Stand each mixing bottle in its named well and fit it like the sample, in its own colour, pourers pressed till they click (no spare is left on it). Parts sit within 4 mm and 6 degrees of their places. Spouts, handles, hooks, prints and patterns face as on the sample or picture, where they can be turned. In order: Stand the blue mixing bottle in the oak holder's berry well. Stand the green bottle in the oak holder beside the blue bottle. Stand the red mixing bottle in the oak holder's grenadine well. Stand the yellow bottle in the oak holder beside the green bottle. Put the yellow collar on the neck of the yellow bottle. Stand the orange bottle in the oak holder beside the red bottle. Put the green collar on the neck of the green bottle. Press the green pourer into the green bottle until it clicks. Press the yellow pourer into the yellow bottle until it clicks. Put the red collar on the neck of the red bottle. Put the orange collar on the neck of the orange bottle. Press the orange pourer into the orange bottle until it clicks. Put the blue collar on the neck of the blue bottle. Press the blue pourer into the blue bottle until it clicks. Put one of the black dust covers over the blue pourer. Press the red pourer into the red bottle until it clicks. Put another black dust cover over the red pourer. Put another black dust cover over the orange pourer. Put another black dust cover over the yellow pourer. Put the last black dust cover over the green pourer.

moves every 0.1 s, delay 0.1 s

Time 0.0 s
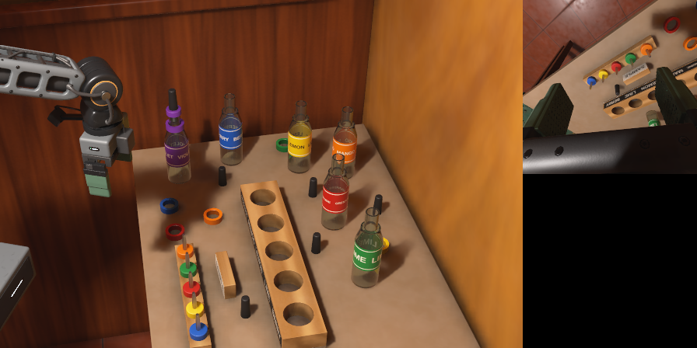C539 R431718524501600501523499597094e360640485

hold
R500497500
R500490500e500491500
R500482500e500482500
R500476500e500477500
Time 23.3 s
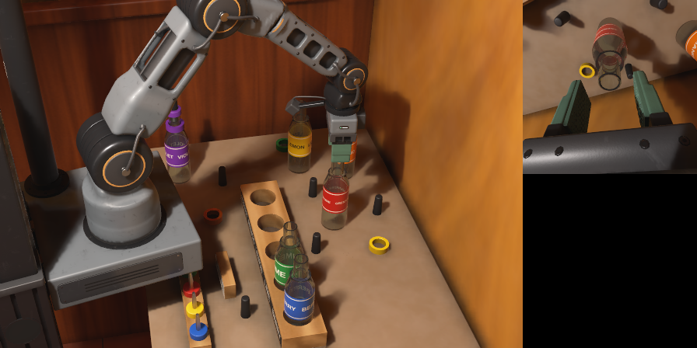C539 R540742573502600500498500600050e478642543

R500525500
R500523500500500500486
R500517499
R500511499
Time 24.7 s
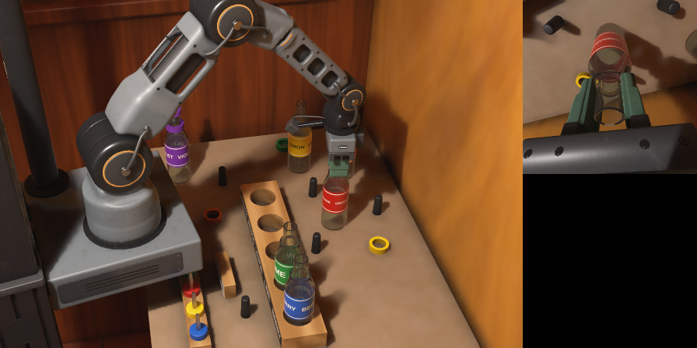C539 R541754573501600500498500600026e484647545

R499485500
R493472502500499500500
R484464504500498500500
R471464507500496500500
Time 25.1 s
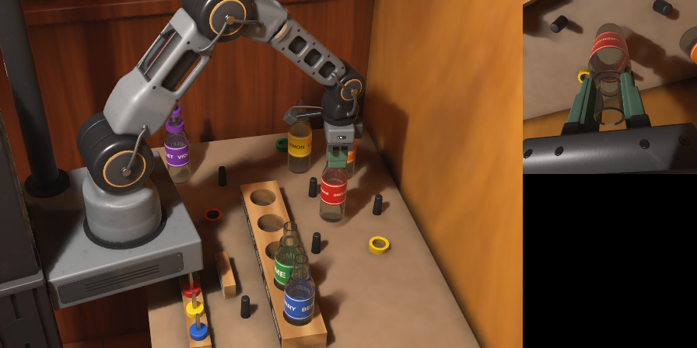C539 R537744574501600500497500600026e477641544

R460471510500493500500
R453480512500491500500
R449487513500491500500
R449492512500491500500
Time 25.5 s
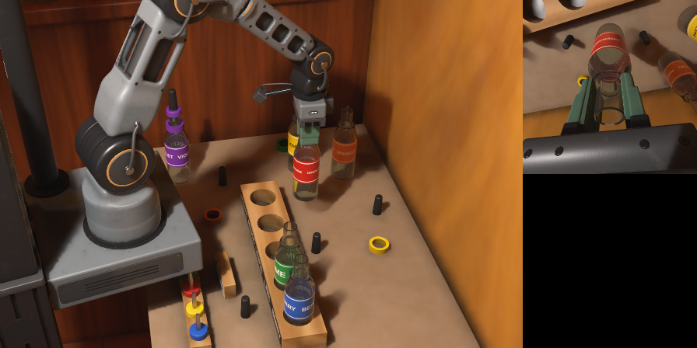C539 R521735578502600500487500599026e466634541

R452495512500492501500
R462502509500494501500
R473510507500496500500
R485515504
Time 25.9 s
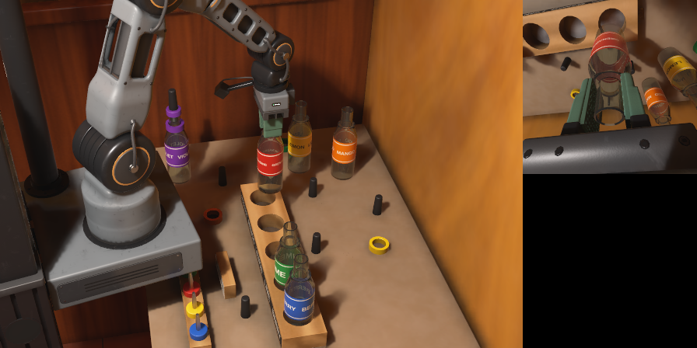C539 R502735582502600501477500597026e454629540

R494515502
R499509500
hold
hold
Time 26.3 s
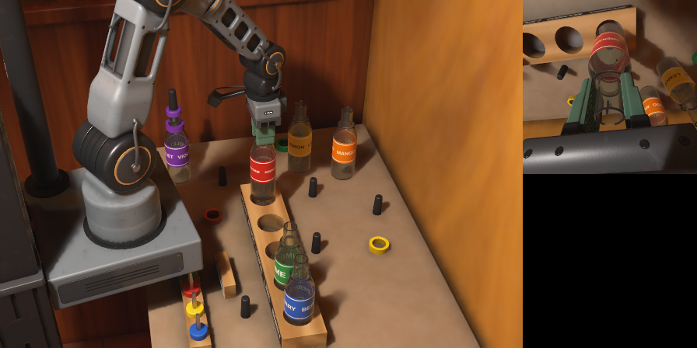C539 R500740582502600501476500597026e455630541

hold
R501503500
R501508500
R500514500
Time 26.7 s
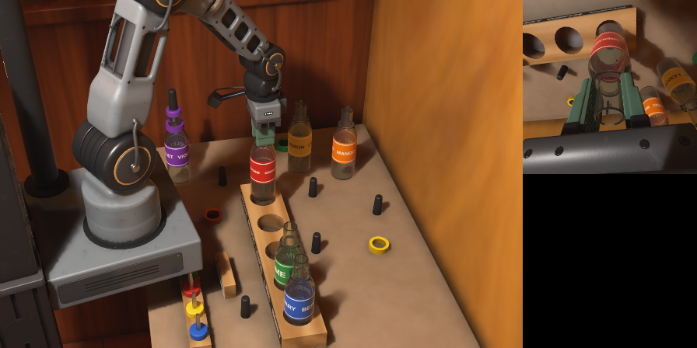C539 R500741582502600501476500597026e456630542

R500517500
R500520500
R500520500
R500515499
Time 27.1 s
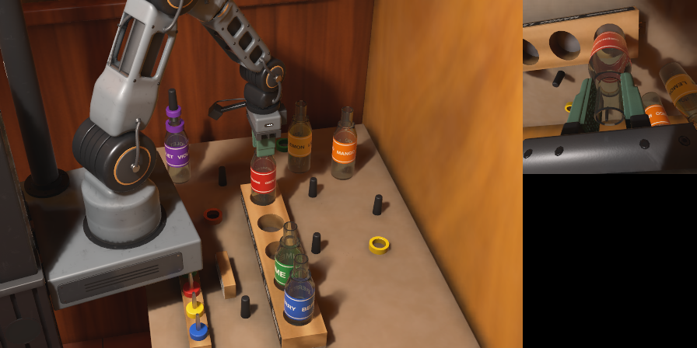C539 R501749583502600500476500597026e460633545

R500510499500500501524
R500504500
hold
hold
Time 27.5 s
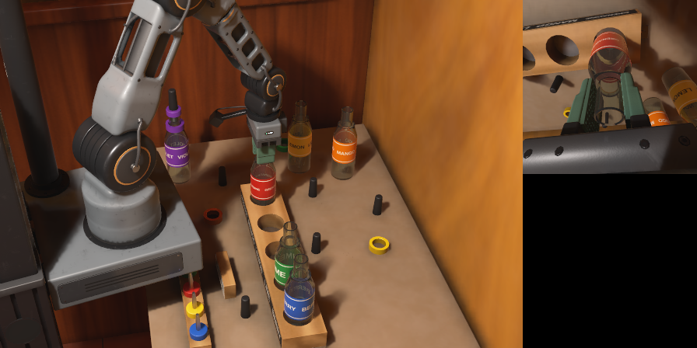C539 R501752582501600501476500597026e463635548

hold
hold
hold
hold
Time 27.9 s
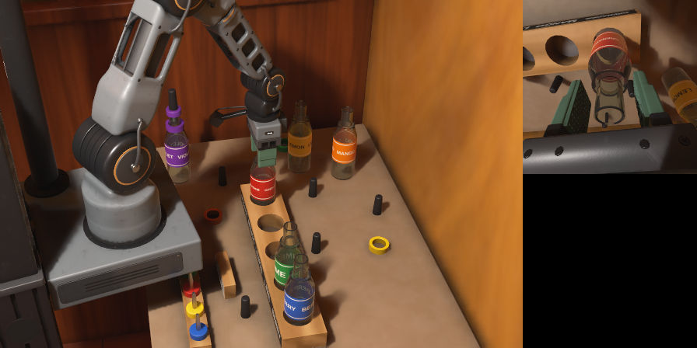C539 R501752582501600501476500597050e463635548

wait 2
R500493500
R500484500
R502470501500499499500
R505461504500498500500
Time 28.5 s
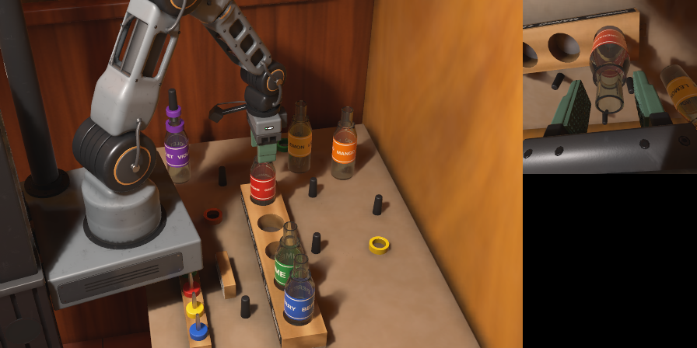C539 R501748582501600501476500597050e461633546

R510466509500497500500
R515477517500496500500
R520488531500493500500
R522496542500491500500
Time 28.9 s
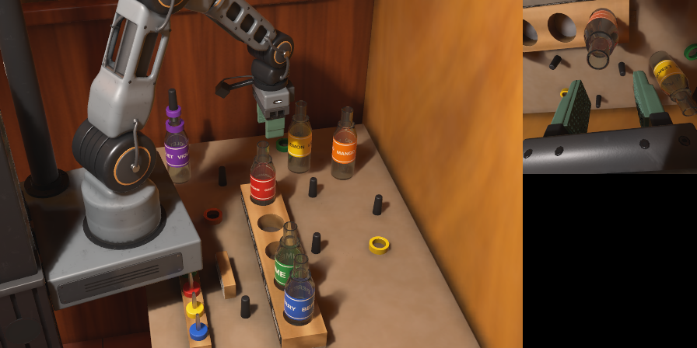C539 R506735590501600501469500595050e458632544

R523501549500490500500
R523502550500490500500
R523501550500490500500
R523502547500490500500
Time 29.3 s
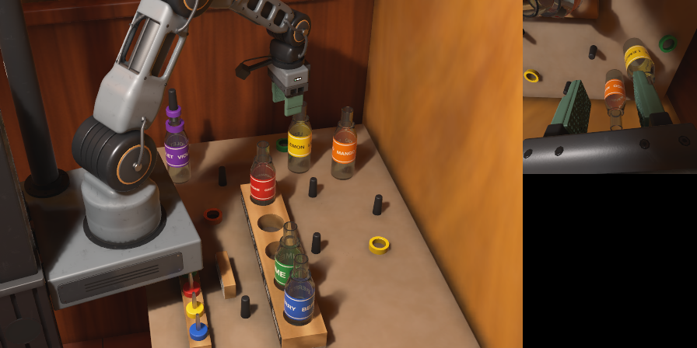C539 R516735611501600500456500590050e467641557

R520507539501492500500
R515513528501495500500
R509516516
R504516507
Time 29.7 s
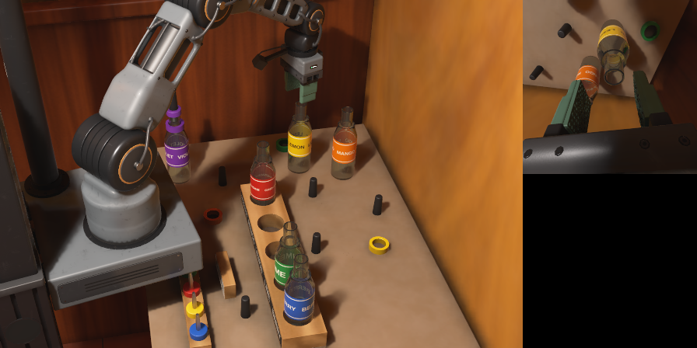C539 R522739624500600500449500586050e473651566

R501510502
R500504500
hold
hold
R500509499
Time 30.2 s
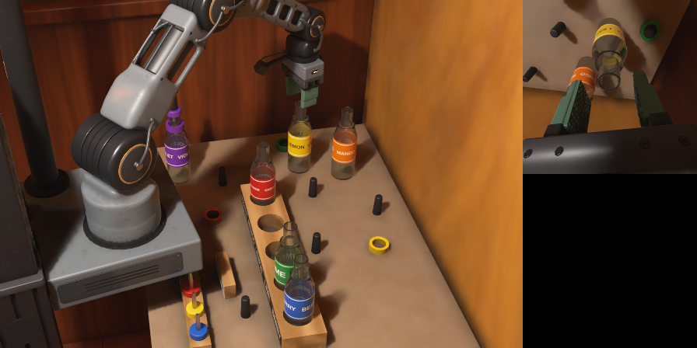C539 R522742624501600501449500586050e473652567

R500519499
R500524500
R500523500500500500486
R500517500
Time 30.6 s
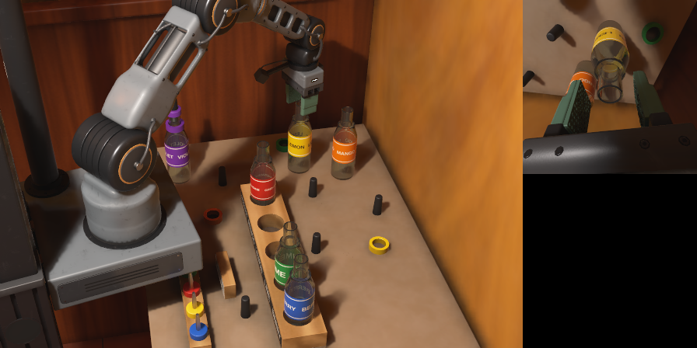C539 R523748624501600501449500586050e475655569

R500511499
R500505500
hold
hold
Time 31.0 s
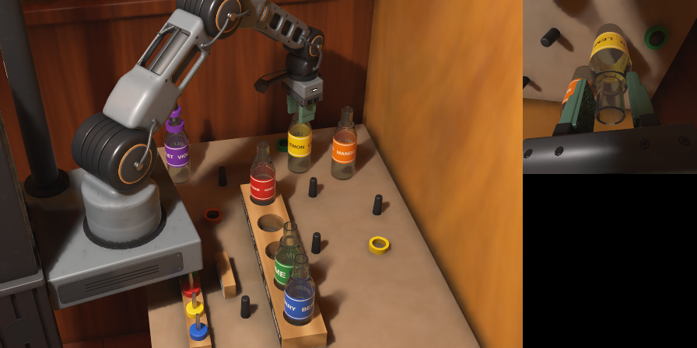C539 R522754624501600501449500586036e476657570

R500500500500500500464
hold
hold
hold
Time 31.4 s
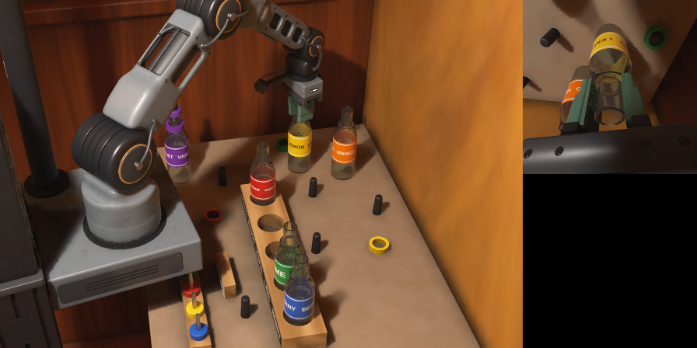C539 R522754624501600501449500586027e476657570

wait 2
R500492499
R500483497
R499470489500501500500
R497463479500504500500
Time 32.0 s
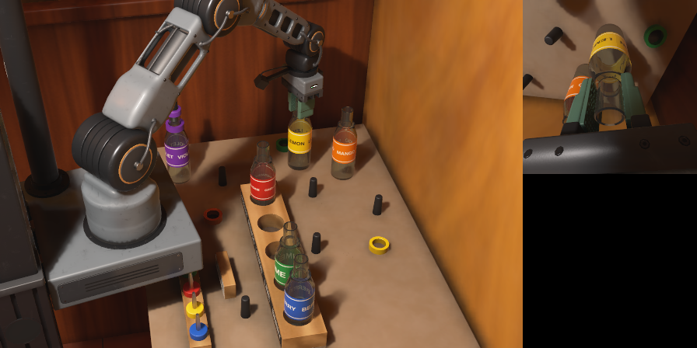C539 R522748622501600501449500586027e474653567

R495465465500506500500
R495472453500508500500
R497480446500510500500
R499486444500511500500
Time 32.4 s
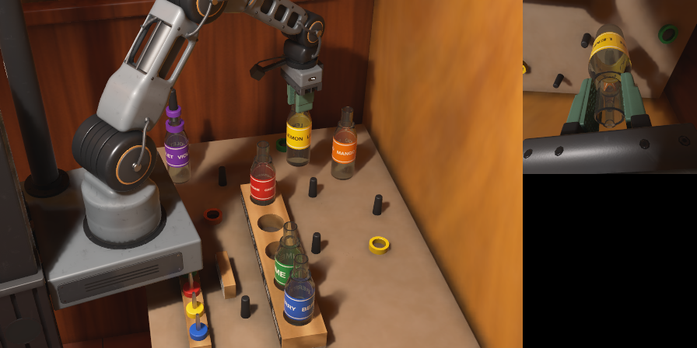C539 R521735604501600501459499591027e468640554

R502491443500513500500
R502494443499514500500
R497496443499515500500
R490498443500516500500
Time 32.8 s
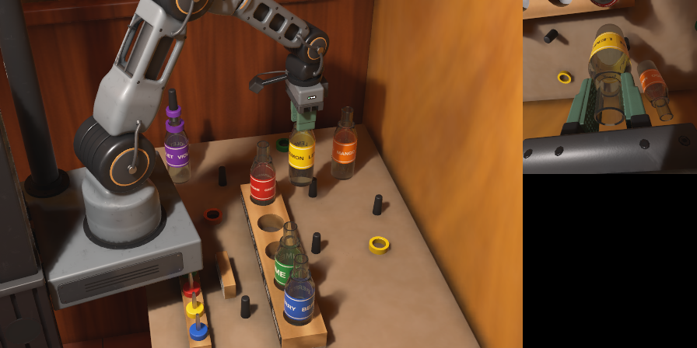C539 R522733583501600501475499597027e465635545

R484499445500516500500
R481499446499514501500
R480500446499512501500
R481501446500511500500
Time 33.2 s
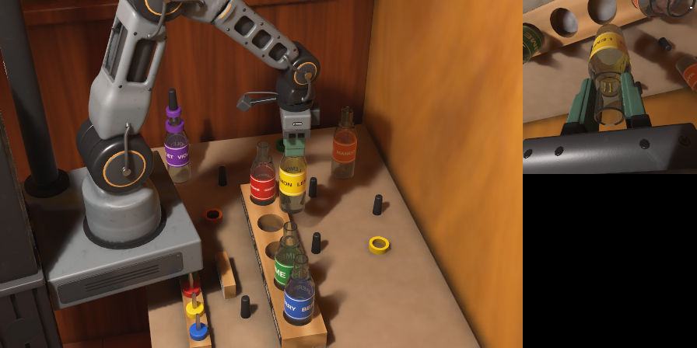C539 R514733557501600501498499600027e455628531

R485506451500509500500
R489512458499507500500
R494516473
R497515487
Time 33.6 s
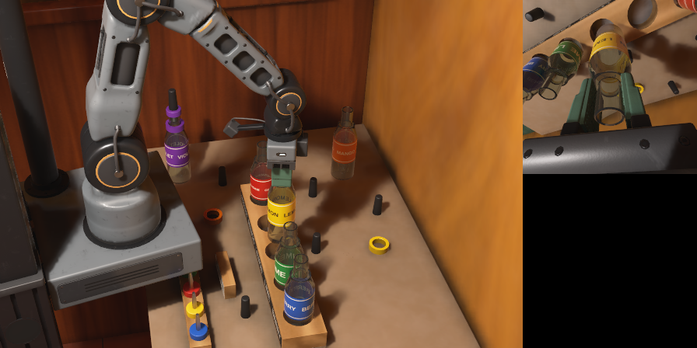C539 R509737540501600500508500600027e451626526

R499510496
hold
hold
hold
R500503500
